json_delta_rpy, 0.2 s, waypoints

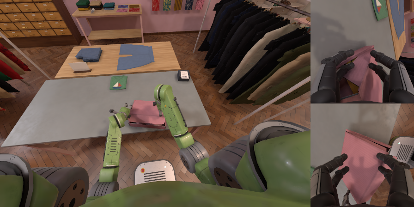R 480 -93 207, 27 -3 -96, -95 -15 -26, 69, tips 19 -43 146, 18 43 147, -18 49 146, -18 -43 147. L 531 154 136, 70 -7 -71, 62 -42 66, 37, tips 18 26 146, 18 -27 147, -18 -28 146, -18 25 146. Base. Camera 102 -8 831, 55 -7 -83, -12 -99 0

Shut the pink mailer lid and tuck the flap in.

{"right": {"position": {"x": 4.4, "y": -21.7, "z": -0.2}, "rotation": {"roll": -1.1, "pitch": -2.8, "yaw": 0.3}, "grip": 0.58, "thumb": {"thumb_x": 0.0, "thumb_y": -2.0, "thumb_z": 0.0}, "index": {"index_x": 0.0, "index_y": 2.0, "index_z": 0.0}, "middle": {"middle_x": 0.0, "middle_y": -8.6, "middle_z": 0.1}, "ring": {"ring_x": 0.0, "ring_y": -2.0, "ring_z": 0.0}}, "left": {"position": {"x": 0.8, "y": 7.1, "z": -0.7}, "rotation": {"roll": 1.2, "pitch": -0.1, "yaw": 1.0}, "thumb": {"thumb_x": 0.0, "thumb_y": 0.4, "thumb_z": 0.1}, "index": {"index_x": 0.0, "index_y": 0.3, "index_z": -0.1}, "middle": {"middle_x": 0.0, "middle_y": 4.7, "middle_z": -0.3}, "ring": {"ring_x": 0.0, "ring_y": 0.7, "ring_z": 0.0}}, "base": {"forward": 0.1, "left": 0.1, "turn_left": 0.0}}
